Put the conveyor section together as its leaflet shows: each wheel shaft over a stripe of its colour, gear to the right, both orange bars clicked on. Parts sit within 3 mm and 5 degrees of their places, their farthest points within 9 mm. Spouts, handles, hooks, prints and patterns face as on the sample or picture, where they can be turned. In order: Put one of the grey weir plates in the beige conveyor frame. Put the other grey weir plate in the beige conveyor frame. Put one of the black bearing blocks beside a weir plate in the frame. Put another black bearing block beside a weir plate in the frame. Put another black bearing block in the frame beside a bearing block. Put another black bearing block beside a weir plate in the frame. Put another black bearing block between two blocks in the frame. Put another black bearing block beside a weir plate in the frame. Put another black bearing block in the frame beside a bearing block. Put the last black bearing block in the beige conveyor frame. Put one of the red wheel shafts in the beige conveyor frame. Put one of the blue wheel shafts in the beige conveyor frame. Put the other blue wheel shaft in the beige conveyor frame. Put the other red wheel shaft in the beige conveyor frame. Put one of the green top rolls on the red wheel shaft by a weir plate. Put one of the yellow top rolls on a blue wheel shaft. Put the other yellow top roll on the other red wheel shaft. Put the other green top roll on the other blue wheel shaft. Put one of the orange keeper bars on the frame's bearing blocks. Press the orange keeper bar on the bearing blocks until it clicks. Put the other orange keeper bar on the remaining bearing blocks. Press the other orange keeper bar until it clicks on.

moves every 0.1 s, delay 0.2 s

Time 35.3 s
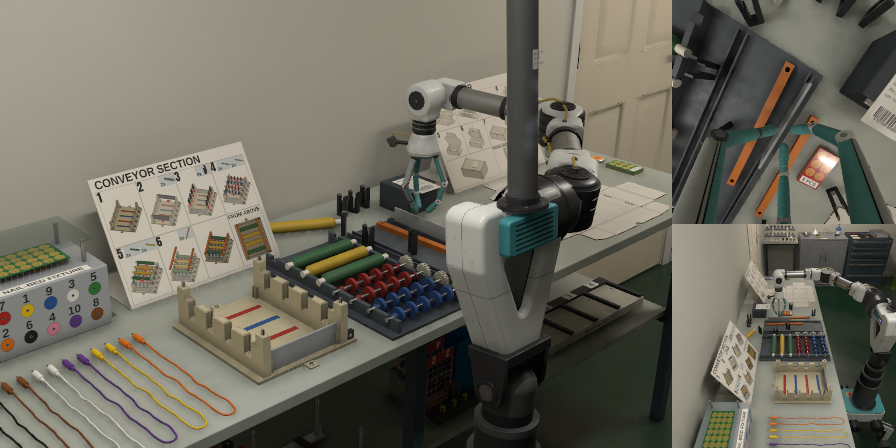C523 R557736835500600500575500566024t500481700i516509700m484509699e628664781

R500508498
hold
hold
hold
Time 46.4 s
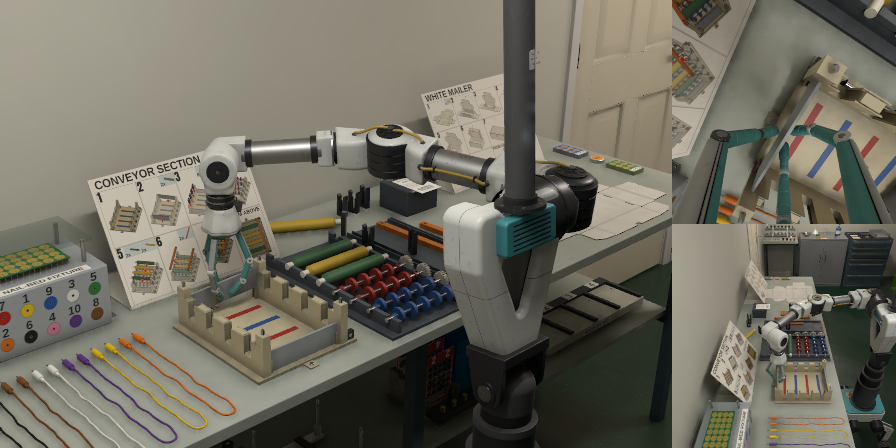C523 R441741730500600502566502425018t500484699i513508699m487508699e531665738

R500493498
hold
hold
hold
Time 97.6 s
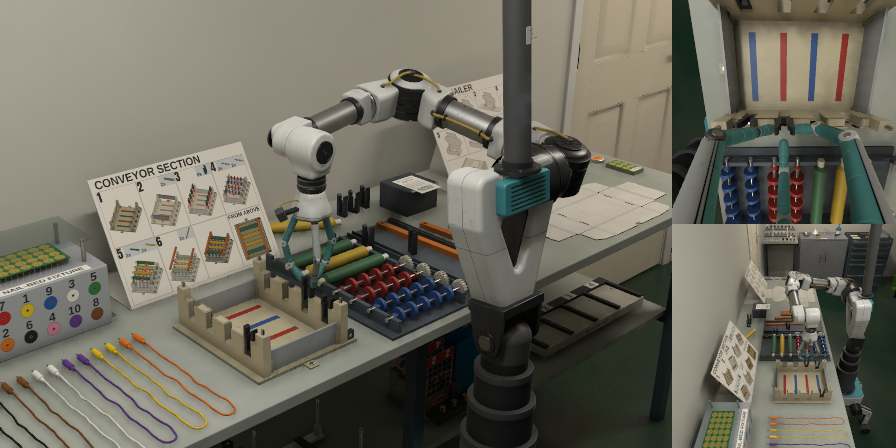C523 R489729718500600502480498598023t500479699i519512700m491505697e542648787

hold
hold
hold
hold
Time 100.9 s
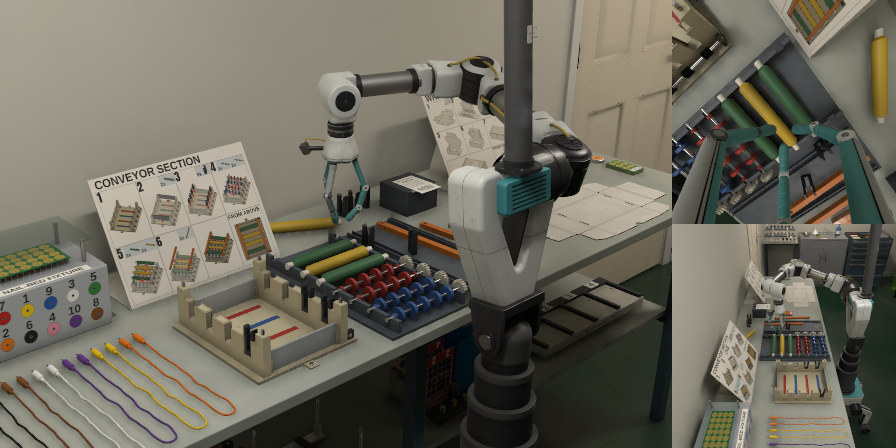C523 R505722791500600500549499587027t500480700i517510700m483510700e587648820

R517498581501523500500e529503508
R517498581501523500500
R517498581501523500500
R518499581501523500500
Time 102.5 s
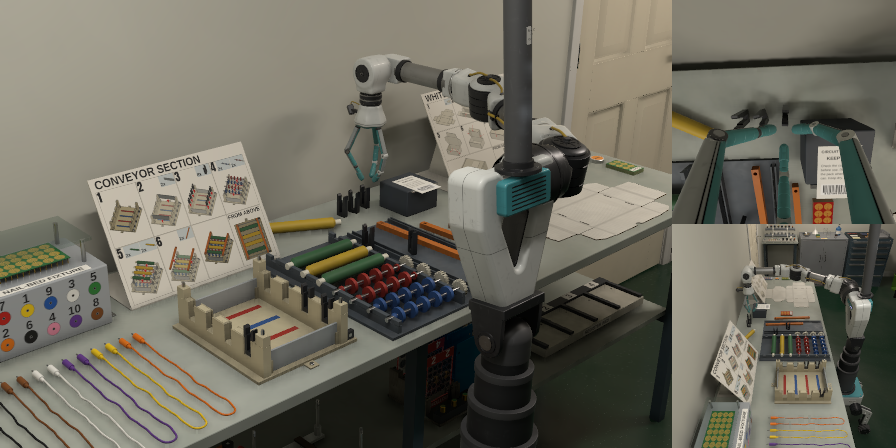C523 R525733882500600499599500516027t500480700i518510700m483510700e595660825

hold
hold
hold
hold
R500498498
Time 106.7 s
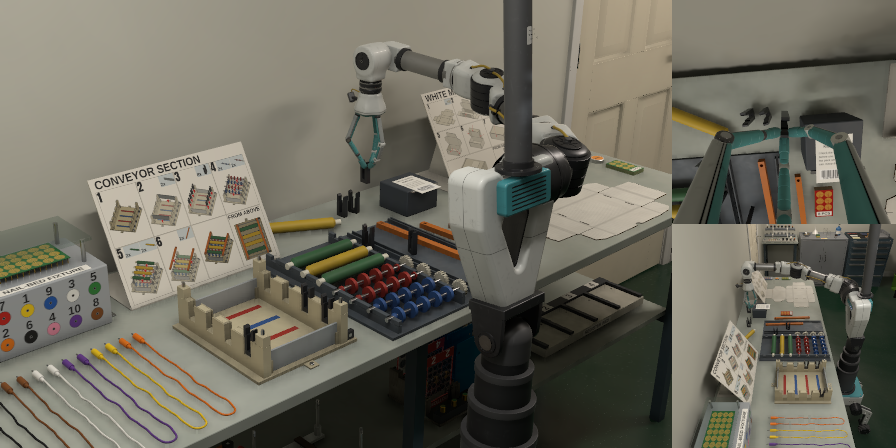C523 R524720880500600500599500512005t500489699i510507700m496503698e595655824

R474491425
R471497421
R471498419500499500500
R471498419
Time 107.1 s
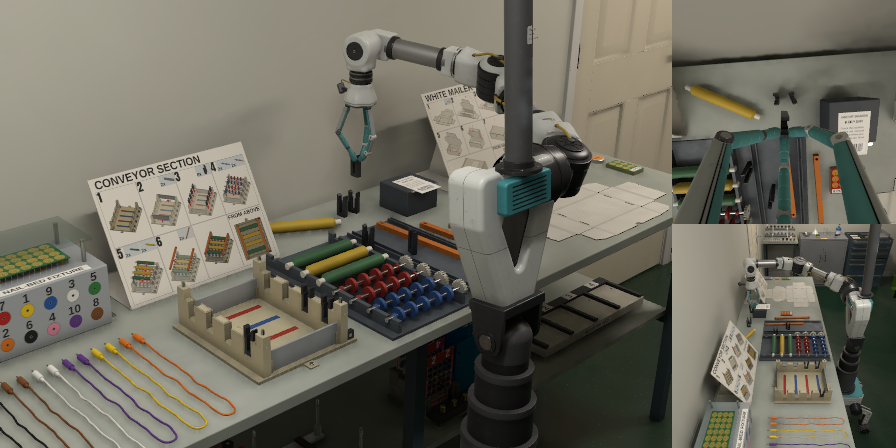C523 R517711860500600501599500513005t500489699i510507700m496503698e598648823

R471499419499498500500
R470499419
R471500420e474493491
R471499419499499500500
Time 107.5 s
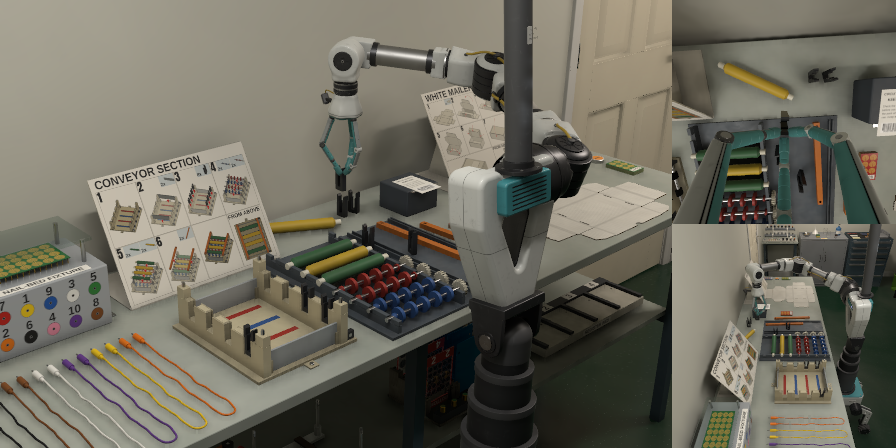C523 R507711834500600501599500514005t500489699i510507700m496503698e596646822

R471499419500499500500
R471499420500499500500
R470499420
R470499420499499500500
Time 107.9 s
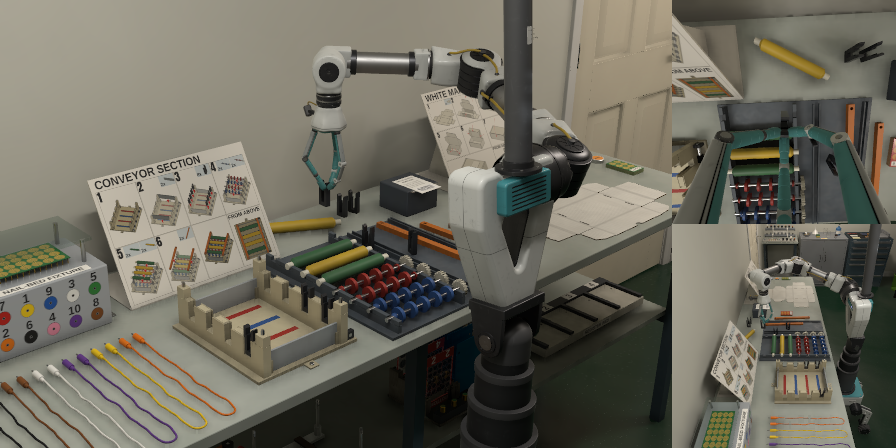C523 R496711808500600501599500516005t500489699i510507700m496503698e586643818

R471499420499498500500
R471500420
R471500420e455495466
R471499419500499500500
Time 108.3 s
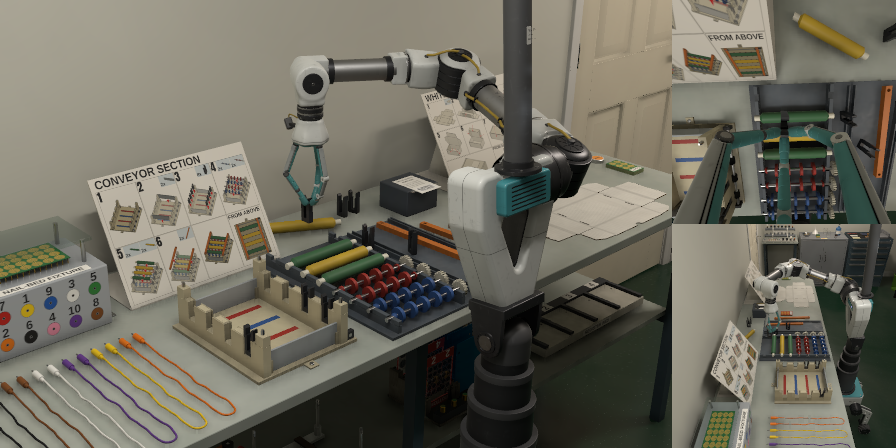C523 R486711783500600501599500517005t500489699i510507700m496503698e572641811

R471499419500499501500
R471500421
R473506426499499501500
R477513436500499500500
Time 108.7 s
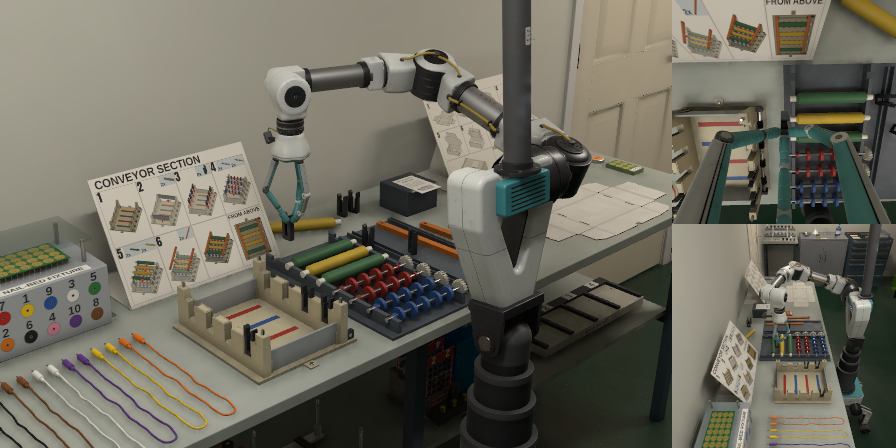C523 R476711757500600501598500518005t500489699i510507700m496503698e557639799

R484522455500499500500
R491527474
R497522490
hold
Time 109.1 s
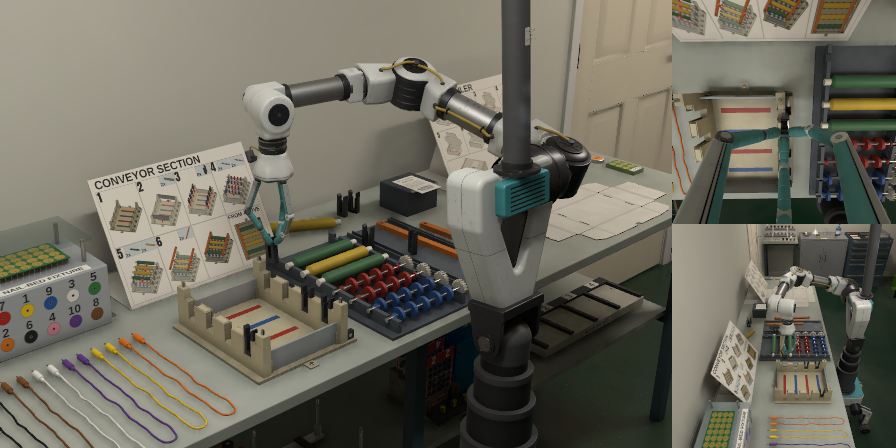C523 R469716738500600501598499519005t500489699i510507700m496503698e544641786

R501504498
hold
hold
hold
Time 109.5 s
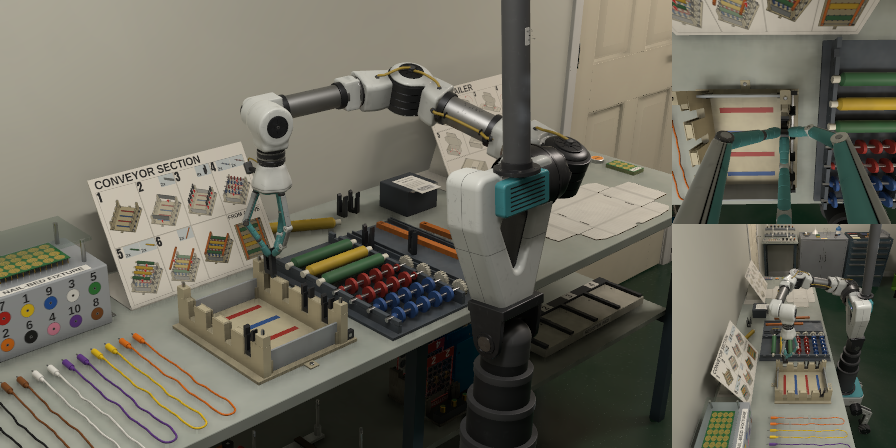C523 R468721736500600500598500519005t500489699i510507700m496503698e543644785

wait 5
R500500500
hold
R500500500
hold
hold
hold
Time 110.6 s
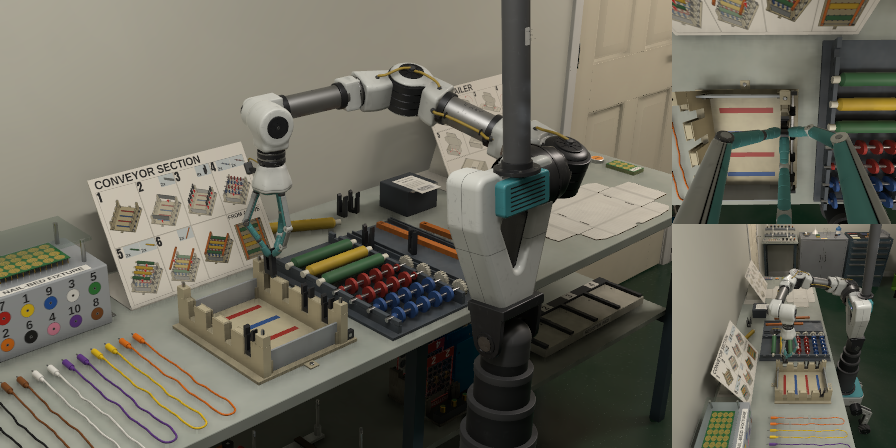C523 R468721737500600500598500519005t500489699i510507700m496503698e543644785

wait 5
R501499498503499502500
R502500497505498503500
R503500497507497504500
R504501496507497505500
R503503497506498504500
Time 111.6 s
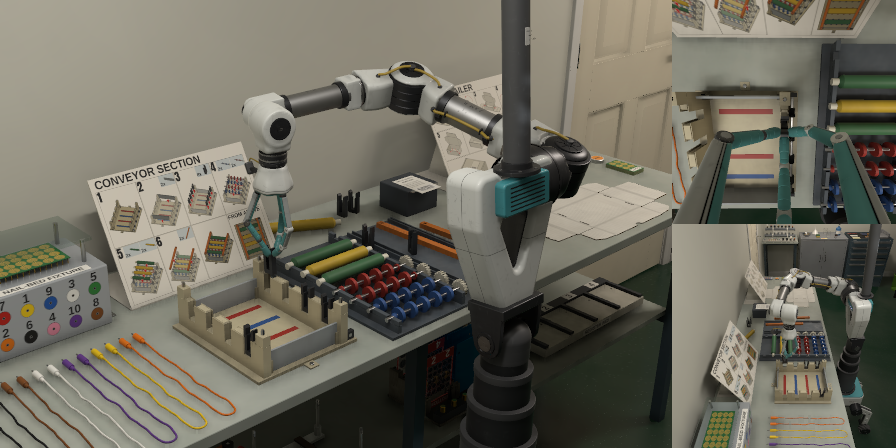C523 R468721737498600504598501521005t500489699i510507700m496503698e543643785

R502506498504499503500
R501511499
R500515499
R500519499
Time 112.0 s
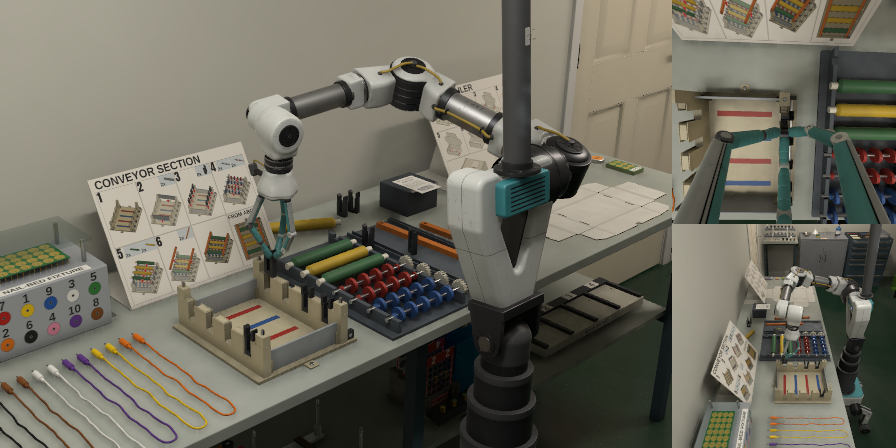C523 R469723737494599510597504523005t500489699i510507700m496503698e543640784

R500521499
R500521499t500504499i494493497
R500519499
R501512499
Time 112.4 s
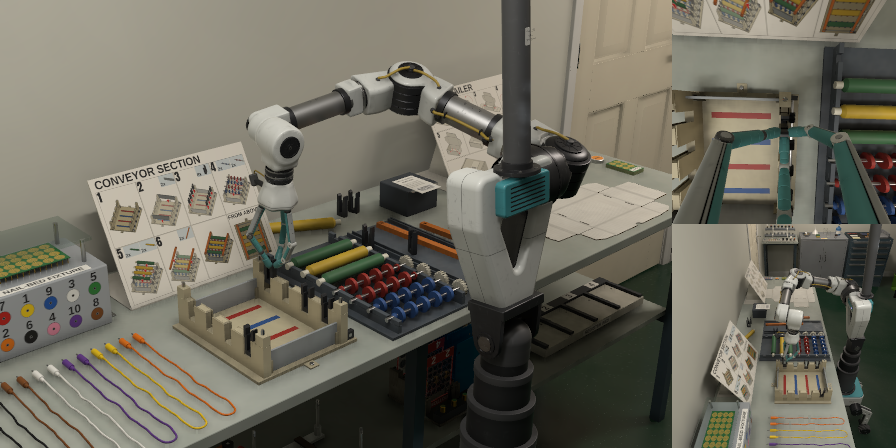C523 R469729737493599510597504523005t500489699i510507700m496503698e542643785

hold
hold
hold
R500500499t500503499i496495498
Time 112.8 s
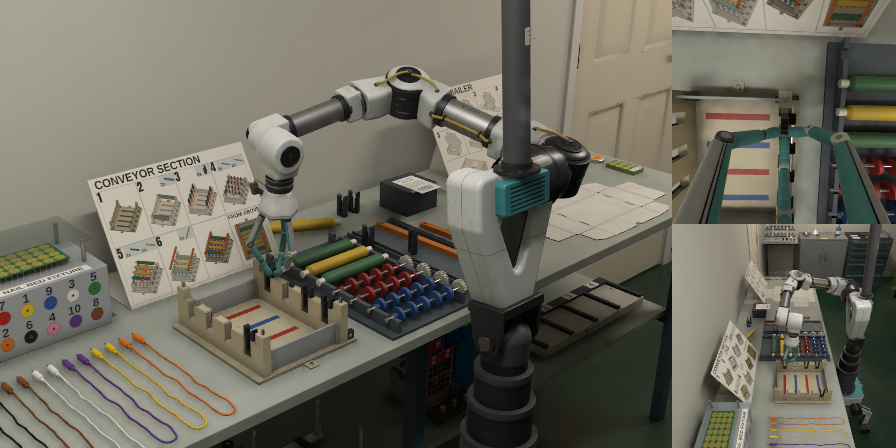C523 R469733737493599510597504523005t500489699i510507699m496503698e542646785

Rt500501500i499498500
Rt500499500i501500500m499500500
Rt500499500i501501500m499501500
Rt500498500i502501500m498501500
Rt500498500i502501500m497502500
Rt500494500i505502500m493504501
Rt500496500i504501500m491505501
hold
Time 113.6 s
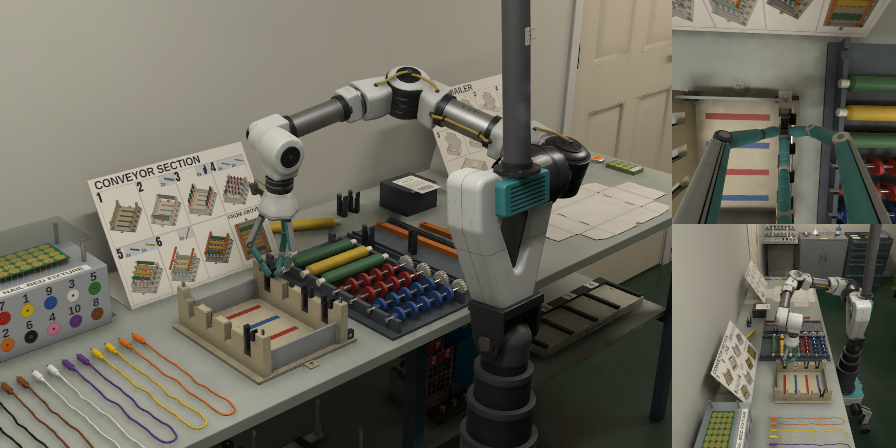C523 R469733737493599510597504523010t500486700i512508700m495504698e542646785

Rm495502501
hold
hold
R500487498t500495500i504503500m495503501
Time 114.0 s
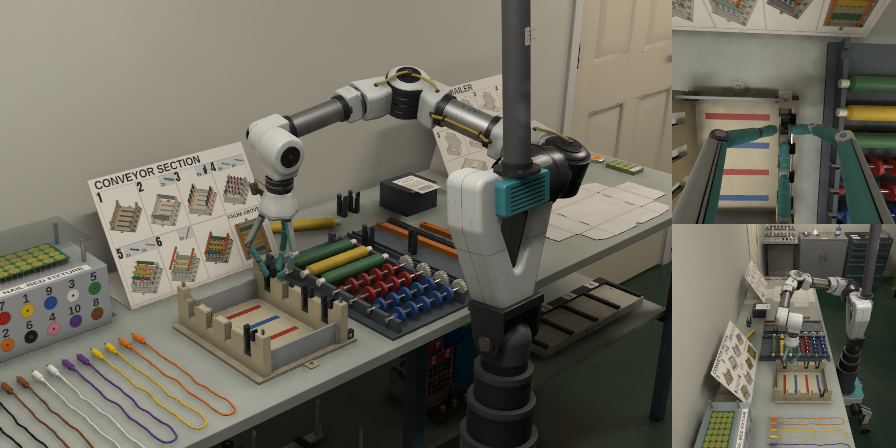C523 R469733737493599510597504523023t500482700i516509700m485508699e542646785

R501475501501499500500t500489500i509505500m490506500
R505466514500494500500t500489500i509505500m490506500
R511467531500488499500
R517476552499482498500
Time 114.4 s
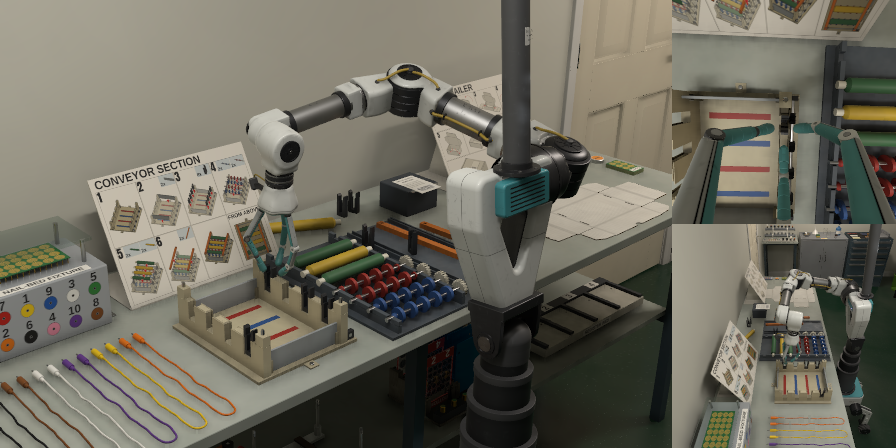C523 R469729737493599510597504524038t500474700i522513700m478512700e542644785

R522486566499477498500e541499547
R525494575499473498500
R526497578499472498500
R527499578500471498500
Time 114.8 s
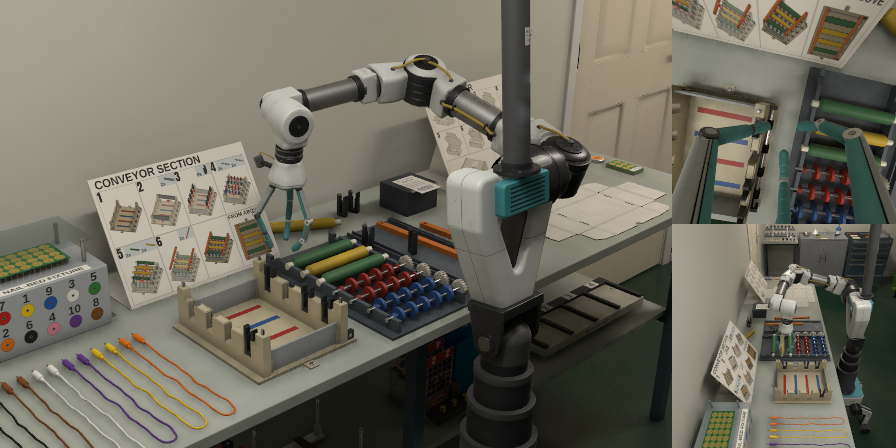C523 R474722754493599508590503543047t500470700i526515700m474515699e552641795

R526499578500471498500
R526499577500471498500
R525499578499471498500
R525499578500471497500
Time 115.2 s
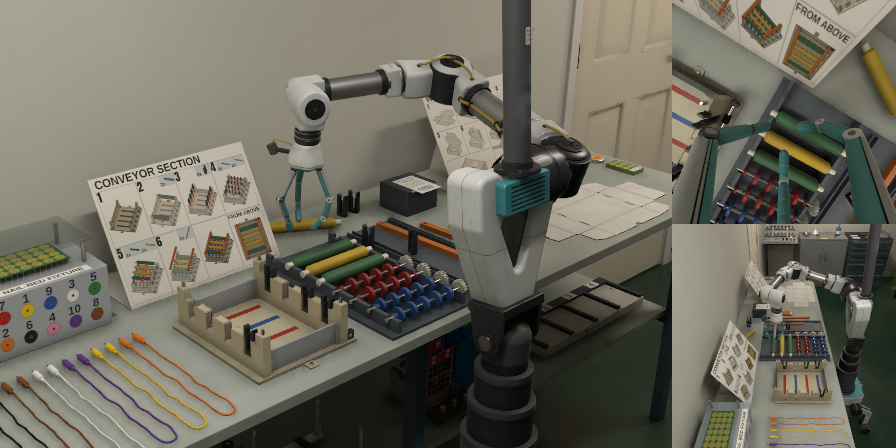C523 R483721779492600504572502570047t500470700i526515700m474515699e568644810

R525499578500471497500
R525498577500471498500e533509516
R526498577501471498500
R525498577501471498500
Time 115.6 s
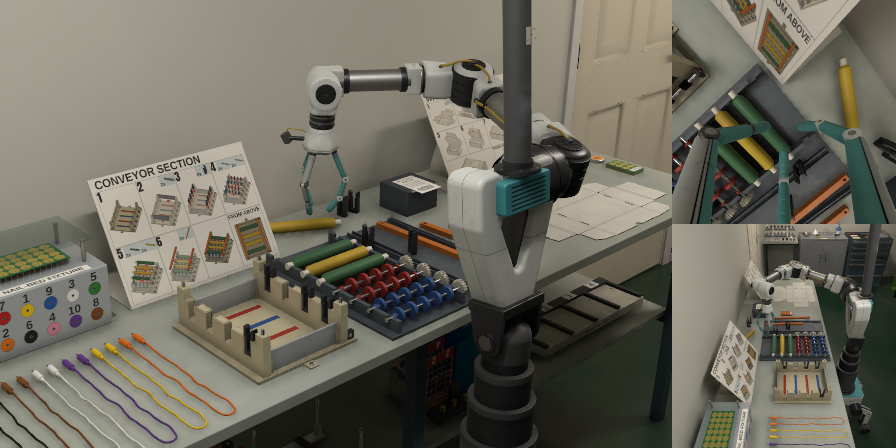C523 R492721805494600501546502589047t500470700i526515700m474515699e582649819

R525498577501472498500
R525499577501472498500
R525498577502471498500
R526498577502471498500
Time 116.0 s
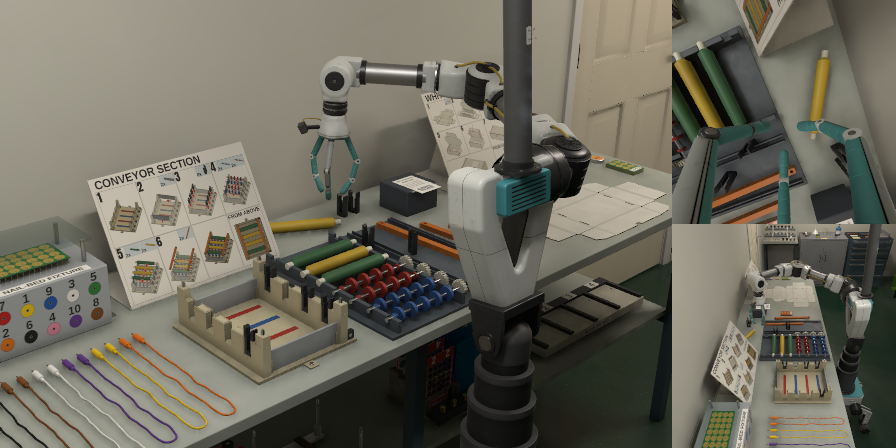C523 R500721831496600499515501599047t500470700i526515700m474515699e592652823

R525498576502471498500
R525498577501471498500
R524500574502472498500
R521512561502476498500
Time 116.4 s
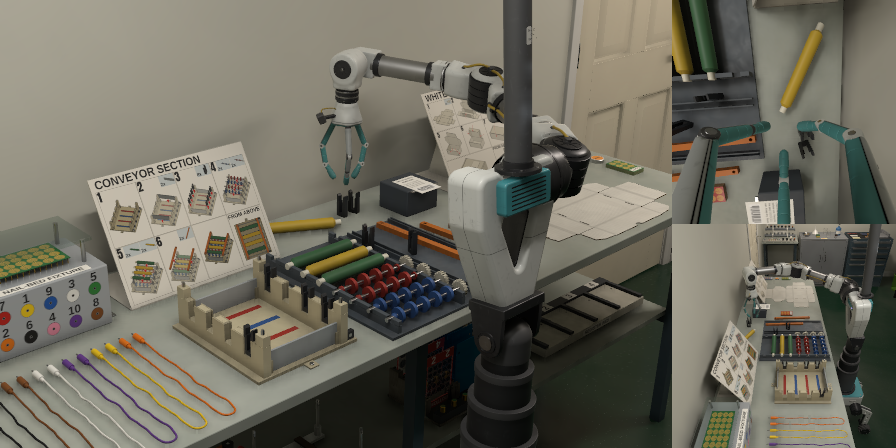C523 R509721856498600499483500599047t500470700i526515700m474515699e594654824

R516525545502482499500
R510534527501489499500
R505534514
R502524504
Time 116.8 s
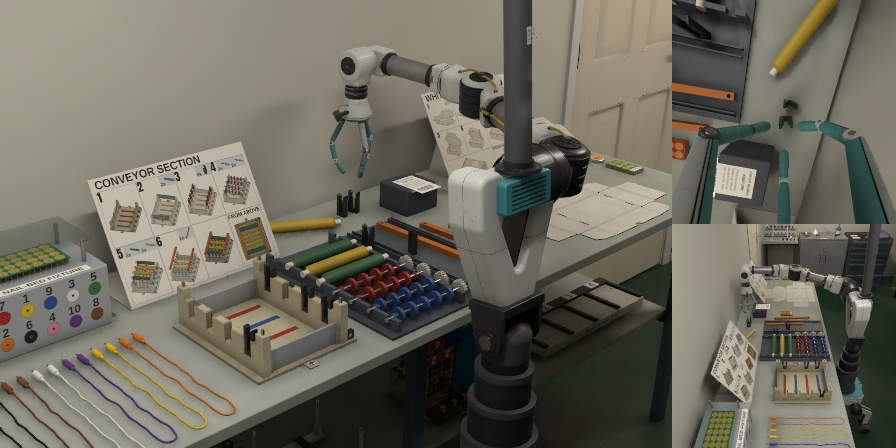C523 R516726876500600500459500591047t500470700i526515700m474515699e589658823

R501512500501499500500
hold
hold
hold
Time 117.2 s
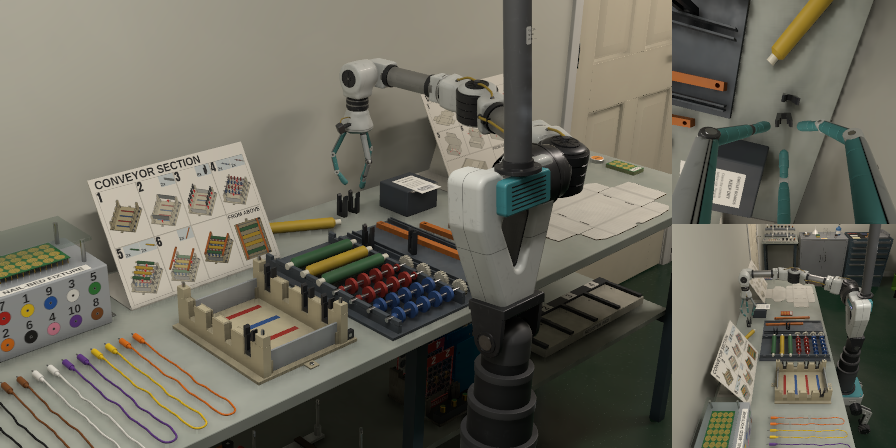C523 R517734879500600500456500590047t500470700i526515700m474515699e587662823

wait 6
R500498497
hold
hold
hold
R500505498
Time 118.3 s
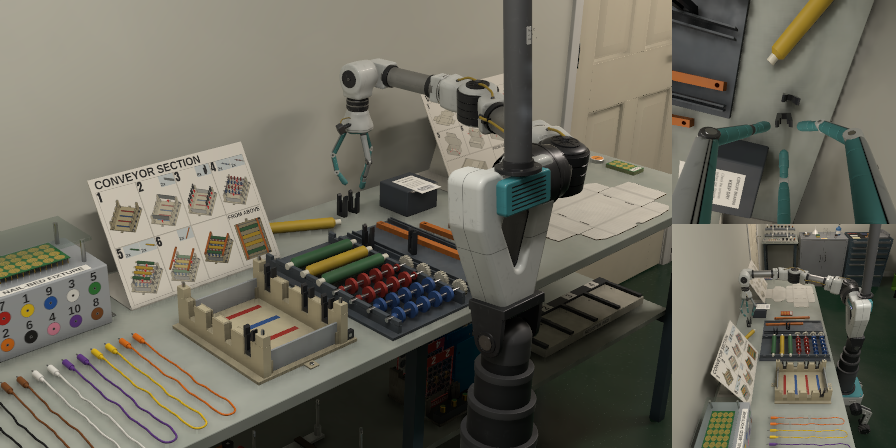C523 R517734879500600500456500590047t500470700i526515700m474515699e587662823

R500512498500499500500
R500518498
R500518498
R501513497
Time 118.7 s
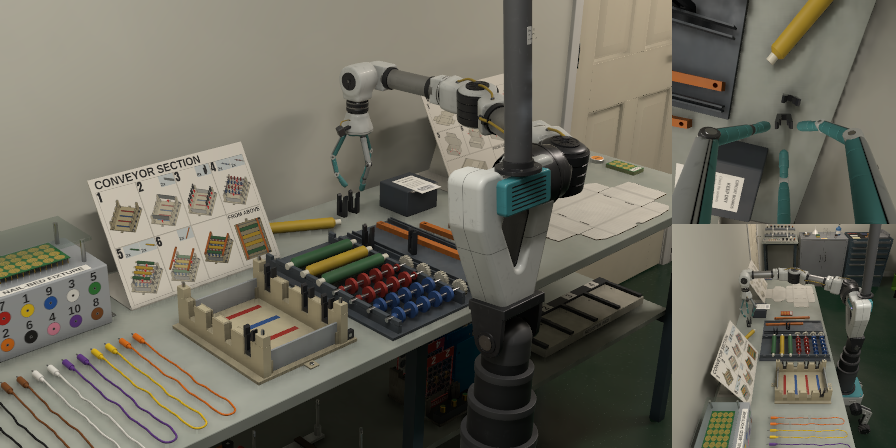C523 R516736879500600500455500589047t500470700i526515700m474515699e587663823

hold
hold
hold
hold
